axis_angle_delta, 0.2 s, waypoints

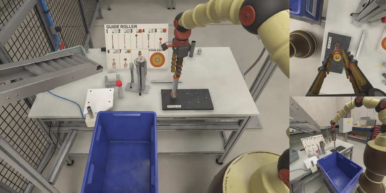R 686 -145 236, -1 1 -100, 94 -34 -1, 33. Base. Camera 94 448 976, 55 -36 -75, -56 -83 -1

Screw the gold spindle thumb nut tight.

position: 0.0 0.0 0.0; rotation: 0.01 -0.02 1.00 30.0
base: 0.0 0.0 0.0
